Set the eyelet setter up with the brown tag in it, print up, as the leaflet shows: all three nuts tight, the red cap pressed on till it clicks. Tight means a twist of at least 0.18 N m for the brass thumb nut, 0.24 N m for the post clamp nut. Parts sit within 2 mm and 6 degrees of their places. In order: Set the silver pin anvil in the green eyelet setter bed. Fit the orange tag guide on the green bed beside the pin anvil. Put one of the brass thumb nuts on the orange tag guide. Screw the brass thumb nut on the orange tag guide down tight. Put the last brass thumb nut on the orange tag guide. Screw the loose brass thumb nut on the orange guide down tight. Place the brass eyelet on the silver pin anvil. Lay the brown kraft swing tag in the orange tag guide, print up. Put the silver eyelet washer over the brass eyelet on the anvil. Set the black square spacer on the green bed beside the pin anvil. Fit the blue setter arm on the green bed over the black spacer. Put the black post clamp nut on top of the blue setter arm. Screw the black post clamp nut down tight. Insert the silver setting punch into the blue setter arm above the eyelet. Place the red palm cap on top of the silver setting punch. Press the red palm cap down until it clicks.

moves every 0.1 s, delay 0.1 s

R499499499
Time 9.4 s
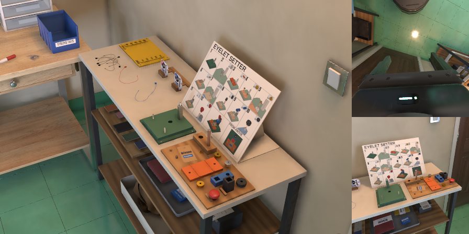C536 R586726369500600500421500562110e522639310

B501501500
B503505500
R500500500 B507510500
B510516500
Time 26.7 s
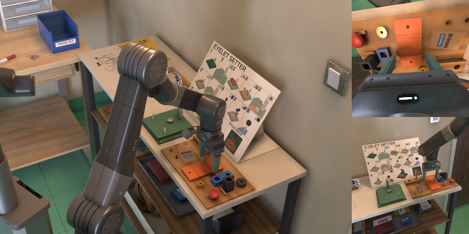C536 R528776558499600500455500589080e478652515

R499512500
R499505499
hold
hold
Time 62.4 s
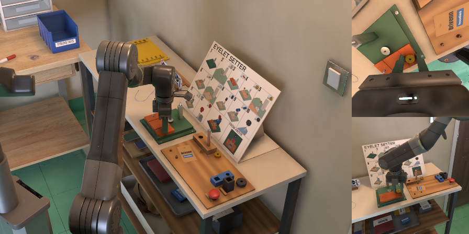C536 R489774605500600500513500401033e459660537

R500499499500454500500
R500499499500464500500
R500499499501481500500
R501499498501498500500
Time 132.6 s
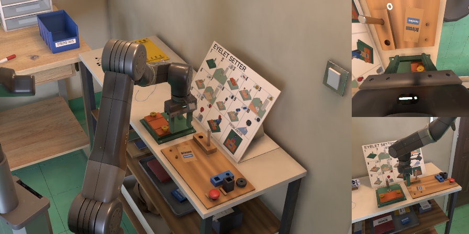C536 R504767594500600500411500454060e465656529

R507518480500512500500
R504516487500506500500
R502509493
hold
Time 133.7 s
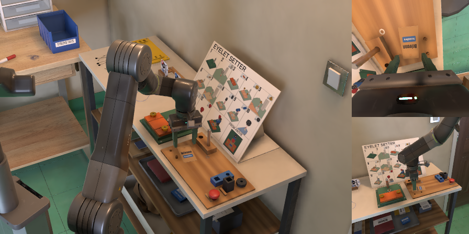C536 R508776585500600500404500471060e468656528

hold
hold
R500504499
R500509499501500499500
R499511499
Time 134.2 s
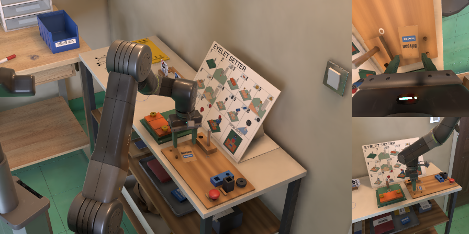C536 R508777585500600500404500471060e468656529

R499509499
R500506499
hold
hold
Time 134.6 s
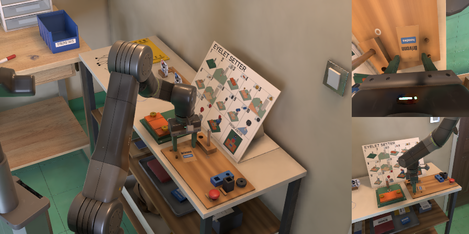C536 R508781585500600500404501471061e469658531

R500500499500500500488
hold
hold
hold
hold
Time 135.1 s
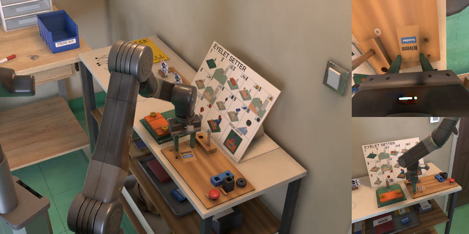C536 R508781585500600500404500471050e469658531

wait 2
R500500498
R501500496500499500500
R502500494500498500500
R502500493500498500500
R502500493500498500500
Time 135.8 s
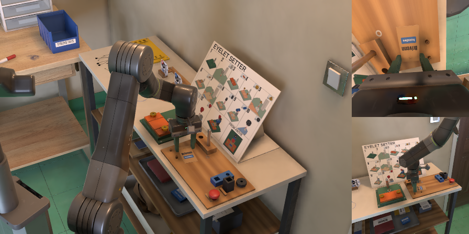C536 R508781584500600500405500470050e469658530

R503500493500497500500
R503500492500497500500
R502500492500497500500
R502500492
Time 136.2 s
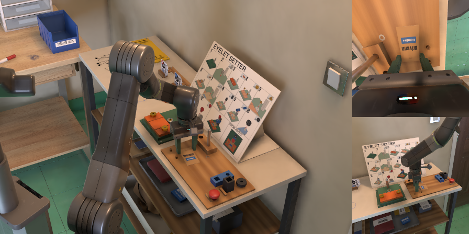C536 R509781581500600500406500466050e470657529

R503500492500498500500
R503500492500497500500
R502500493500497500500
R502500493500498500500
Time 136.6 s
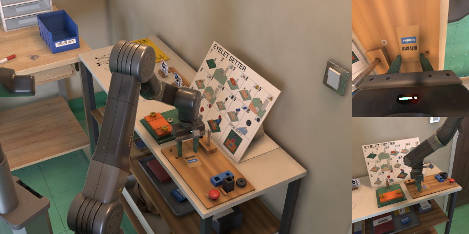C536 R511781578500600500407500463050e470656527

R502500493500497500500
R502500493500495500500
R501500493500494500500
R500500493500492500500
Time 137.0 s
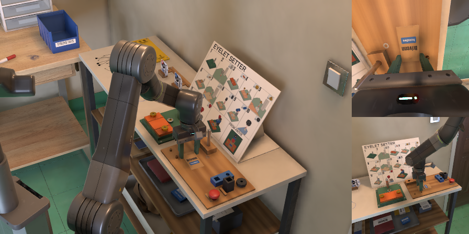C536 R512781575500600500409500458050e471655526

R498500494500491499500
R497500495500490500500
R497500495500490500500
R497500494500490500500
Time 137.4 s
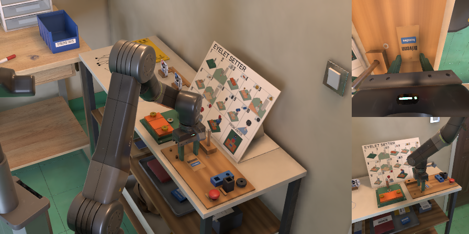C536 R511781573500600500416500446050e471655525

R495500494500490500500
R495500495500490500500
R496500495500490500500
R496500494500491500500
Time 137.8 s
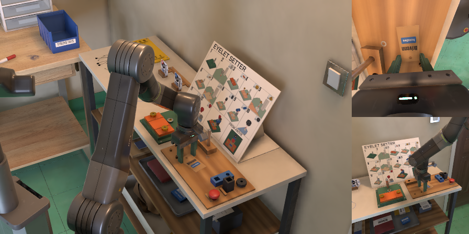C536 R510781571500600500425500434050e470654523

R496500494500491500500
R495500494500490500500
R495500494500490500500
R496500494500490499500
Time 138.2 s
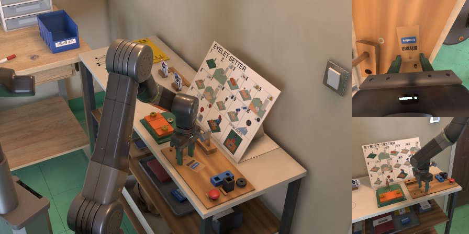C536 R508781569500600500436500424050e469653522

R496500494500490500500
R496501494500490500500
R497500494500490500500
R496500494500490500500
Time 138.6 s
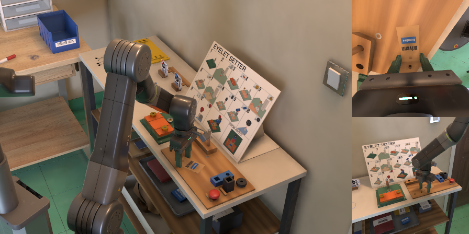C536 R506781567500600500448500415050e468652521

R496501494500491500500
R496501494500491500500
R497500494500490500500
R497501494500490500500
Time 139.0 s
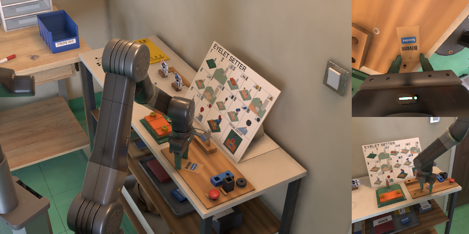C536 R505781564500600500461500408050e467651519

R497501494500490500500
R497501494500490500500
R497501495500491500500
R496501495500491500500
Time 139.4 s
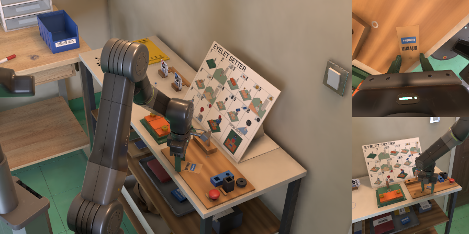C536 R504781562500600500476500403050e466650518

R496501494500490500500
R496501494500490500500
R497501495500490500500
R497501495500490500500
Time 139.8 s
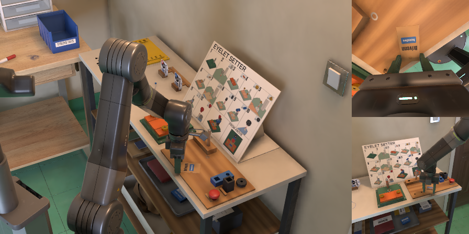C536 R502781560500600500490500400050e466649517

R497501495500490500500
R497501495500490500500
R497501496500490500500
R497501495500490500500
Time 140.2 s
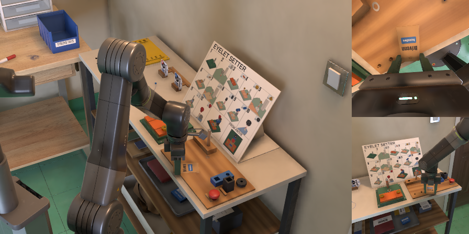C536 R501781558500600500506500400050e465648516

R497501495500490500500
R497501495500490500500
R497501495500490500500
R498501495500490500500
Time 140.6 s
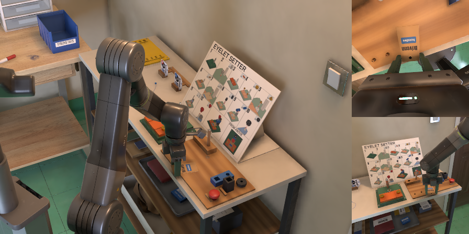C536 R500781556500600500522500402050e464648515

R498501495500490500500
R498500494500490500500
R498500494500489499500
R498500495500489499500
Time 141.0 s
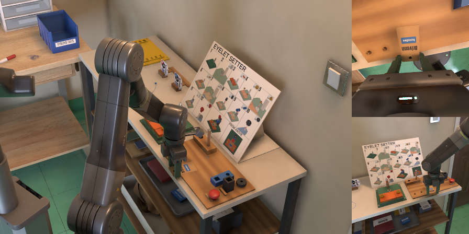C536 R499781554500600500537500407050e464647513

R498500496500490500500
R498500496500492500500
R499500497500494500508
R499499498
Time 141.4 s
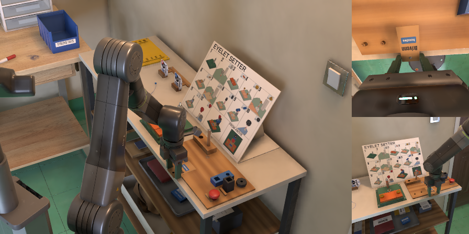C536 R498781552501600501550500414050e463646512

R500499499
hold
hold
hold
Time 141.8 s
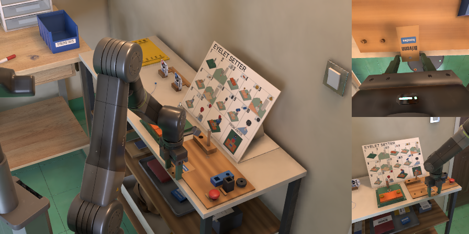C536 R498781552500600501552500415058e463646512

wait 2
R500499499497500505500
R499499499494500510500
R499499499493500512500
R499498499493500511500
